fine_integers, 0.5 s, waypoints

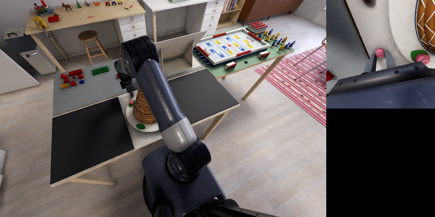R 603 103 24, -1 0 -100, -100 -4 1, 27. Base. Camera 6 126 694, 50 -22 -84, -40 -92 0
60294,10341,2431,22663,-21670,-122,2668,0,0,0

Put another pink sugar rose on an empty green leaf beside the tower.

60277,10413,7333,22775,-21589,12,2409,-2,-1,1
